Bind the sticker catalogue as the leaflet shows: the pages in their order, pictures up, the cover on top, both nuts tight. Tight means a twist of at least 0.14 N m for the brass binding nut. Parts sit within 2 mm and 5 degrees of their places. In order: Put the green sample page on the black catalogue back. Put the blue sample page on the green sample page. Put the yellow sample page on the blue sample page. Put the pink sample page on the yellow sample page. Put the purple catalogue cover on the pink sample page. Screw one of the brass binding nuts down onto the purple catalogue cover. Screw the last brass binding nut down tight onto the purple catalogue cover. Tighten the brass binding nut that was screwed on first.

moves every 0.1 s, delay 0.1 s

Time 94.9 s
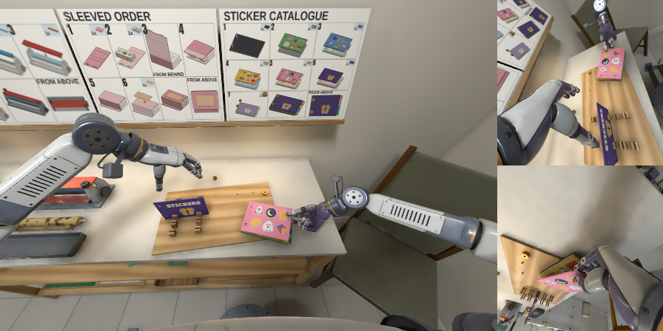C546 R539640323402518506517598490000t514540625i525551625m505554625r490543556l478542551e633577264 L449597328500600500411500455096t515512623i521394624m504394625r487393622l472396602e371578268 E497545

R500503504
R498505502
R497506500
R498505499
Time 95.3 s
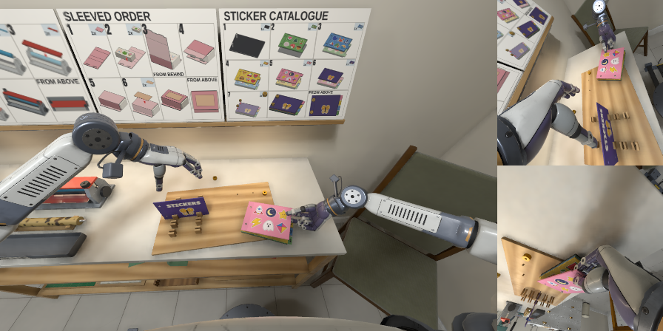C546 R539641324402518506517598490000t514540625i525551625m505553625r490543556l478542551e632578264 L449597328500600500411500455096t515512623i521394624m504394625r487393622l472396602e371578268 E497545

hold
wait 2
R497503499
R496503499
R497503498t504523491
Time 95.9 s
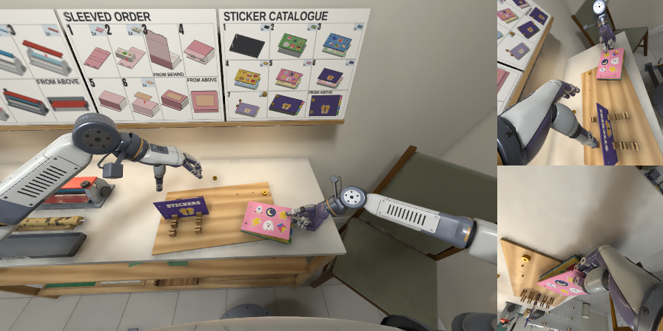C546 R539642324402518507517598490000t514539625i525550625m505552625r490543556l478542551e632578265 L449597329500600500411500455096t515512623i521394624m504394625r487393622l472396602e370578268 E497545

R498504497
R499504499
R499504500
R498503501
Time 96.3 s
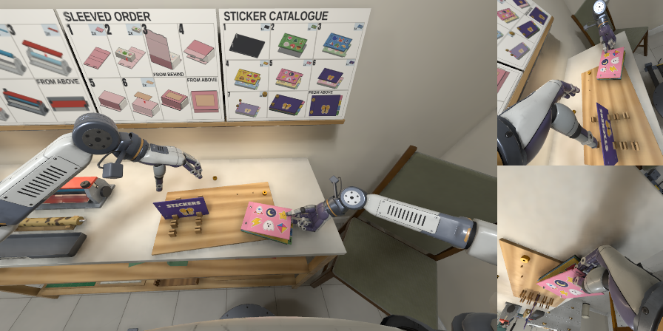C546 R539643324402518506517598490000t515539625i525551625m505552625r490543556l478542551e632578265 L449597329500600500411500455096t515512623i521394624m504394625r487393622l472396602e371578268 E497545

R497503501
R497502500
R497502499
hold
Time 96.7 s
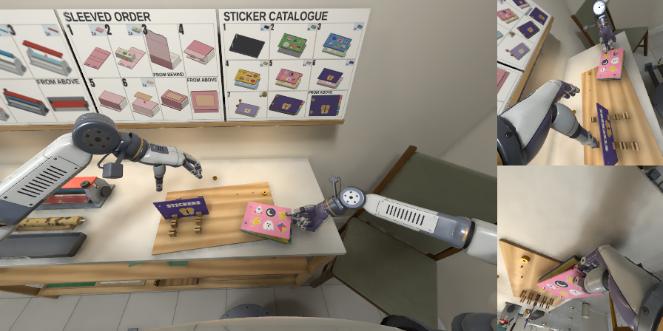C546 R539643324402518506517598490000t515539625i525551625m505552625r490543556l478542551e632579265 L449597329500600500411500455096t515512623i521394624m504394625r487393622l472396602e370578268 E497545

hold
R497500499500500499500
R497499500500500496500
R497498500500500495500
R498498500500500495500
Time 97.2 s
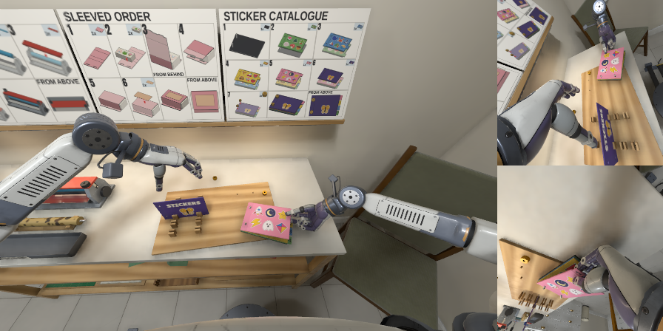C546 R538642324403522506521597490000t515539625i525551625m505552625r490543556l478542551e632578265 L449597329500600500411500455096t515512623i521394624m504394625r487393622l472396602e370578268 E497545

R498498500500500495500
R499498500500500495500
hold
R500499501i495487494
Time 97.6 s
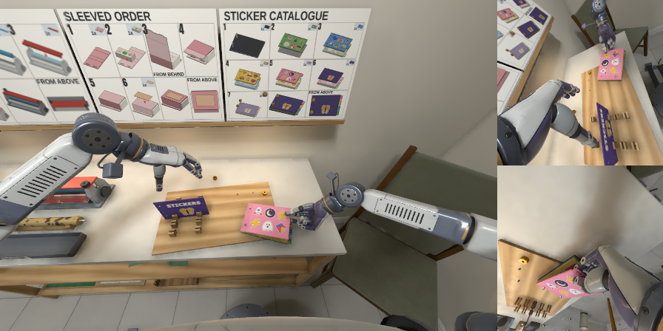C546 R538642324404529506528595490000t515540625i525551625m505553625r490543556l478542551e631577267 L449597328500600500411500455096t515512623i521394624m504394625r487393622l472396602e371578268 E497545

hold
hold
R498498499499500495500t502512496i498493497m500496498
R497496498499499490500t501500500i501500500m500499500e497494511
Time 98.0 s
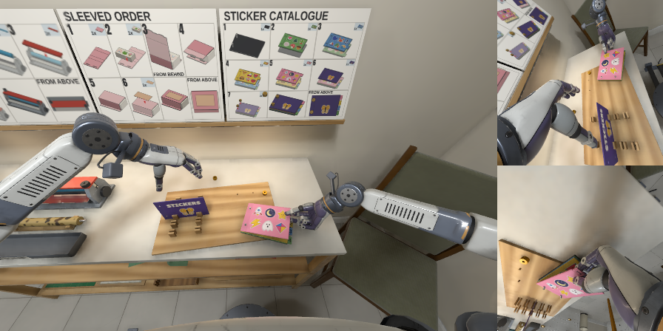C546 R538642324405529506528595489000t515540625i524552626m505553625r490543556l478542551e631577267 L449597328500600500411500455096t515512623i521394624m504394625r487393622l472396602e371578268 E497545

R497497499499499486500t500498500i501502500m500502500
R497500500498499484500t500495500i501504500m500504500
R499503500498499483500t500493499i501510500m500508499r500499502l500499501
R503503500499498483500i499509499m500508499r500496503l501498505
